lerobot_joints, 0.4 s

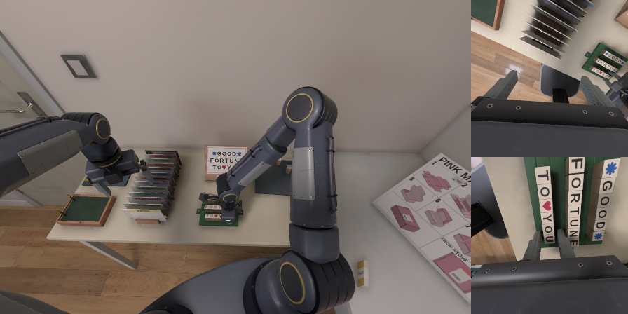R joints 5 51 20 123 -74 37 12, 352 -112 37, 0 0 -100, 93 -36 0, 27. L joints -23 22 -11 98 -17 66 20, 445 166 276, 0 0 -100, 0 -100 0, 110. Torso joints 526. Base. Camera 46 -26 776, 61 -22 -76, -34 -94 0
{"right_j1.pos": 4.9, "right_j2.pos": 50.7, "right_j3.pos": 20.2, "right_j4.pos": 123.3, "right_j5.pos": -74.5, "right_j6.pos": 37.0, "right_j7.pos": 11.7, "right_grip.pos": 24, "left_j1.pos": -22.8, "left_j2.pos": 21.8, "left_j3.pos": -11.1, "left_j4.pos": 98.3, "left_j5.pos": -17.1, "left_j6.pos": 65.7, "left_j7.pos": 20.2, "left_grip.pos": 100, "t1.pos": 525.8, "forward.pos": 0.0, "left.pos": 0.0, "turn_left.pos": 0.0}

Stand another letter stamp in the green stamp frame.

{"right_j1.pos": 6.6, "right_j2.pos": 42.1, "right_j3.pos": 27.4, "right_j4.pos": 124.3, "right_j5.pos": -62.7, "right_j6.pos": 43.2, "right_j7.pos": 3.2, "right_grip.pos": 24, "left_j1.pos": -22.8, "left_j2.pos": 21.8, "left_j3.pos": -11.1, "left_j4.pos": 98.4, "left_j5.pos": -17.1, "left_j6.pos": 65.6, "left_j7.pos": 20.2, "left_grip.pos": 100, "t1.pos": 526.0, "forward.pos": 0.0, "left.pos": 0.0, "turn_left.pos": 0.0}
